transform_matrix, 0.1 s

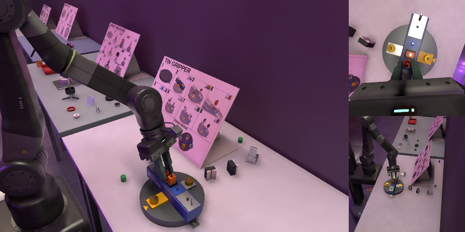R 384 -239 88, 9 -28 -96, -95 -30 0, 22. Base. Camera 59 -695 613, 53 68 -51, 79 -61 0
matrix: 0.286 -0.954 0.088 0.384 -0.912 -0.299 -0.280 -0.239 0.294 0.000 -0.956 0.088; gripper: 0.022
base: 0.000 0.000 0.000

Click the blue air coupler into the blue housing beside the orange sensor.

matrix: 0.286 -0.954 0.087 0.385 -0.912 -0.299 -0.280 -0.237 0.293 0.000 -0.956 0.108; gripper: 0.028
